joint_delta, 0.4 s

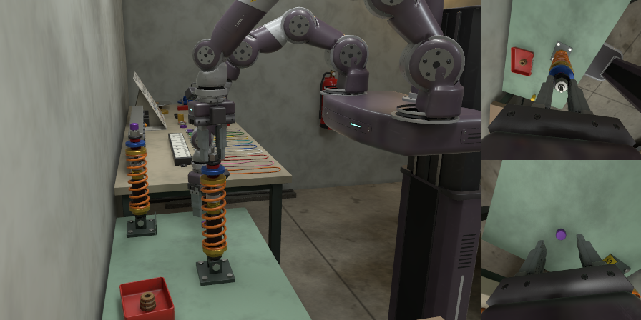R joints 12 61 40 61 0 18 33, 457 -273 759, 0 0 -100, 70 71 0, 60. L joints -24 33 24 81 -1 42 127, 472 9 1008, 0 1 -100, -97 -22 0, 30. Torso joints 796. Base. Camera 616 970 1274, -21 -94 -28, -98 21 0

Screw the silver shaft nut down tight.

R500500500500501499499500 L500496502504497494559500 B500500500
